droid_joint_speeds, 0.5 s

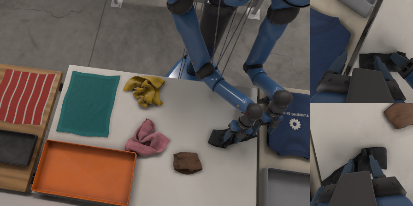R joints -43 37 78 -24 -102 36, 573 128 887, 42 -16 -89, -4 -99 16, 48. L joints 12 6 128 9 -104 9, 515 277 898, 51 -4 -86, 24 -95 19, 82. Torso joints 592. Base. Camera 810 -212 2039, -31 -6 -95, -14 99 -1

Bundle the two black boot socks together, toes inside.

[-0.01, 0.01, 0.05, -0.04, -0.03, -0.02, 0.49, 0.00, 0.00, 0.00, 0.00, 0.00, 0.00, 0.12, 0.000, 0.000, 0.000, 0.000]
